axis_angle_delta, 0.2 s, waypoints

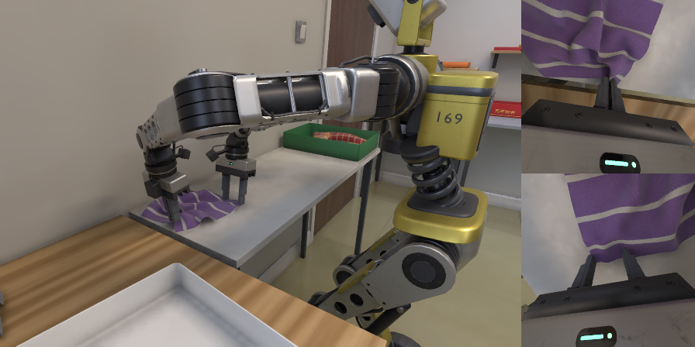R 425 177 15, -1 14 -99, 100 7 0, 47. L 442 377 34, 0 -15 -99, -100 1 0, 2. Base. Camera -150 805 413, 57 -75 -35, -79 -61 1

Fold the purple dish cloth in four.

right position: 0.0 0.1 -0.4
left gripper: 0.0
base: 0.0 0.0 0.0
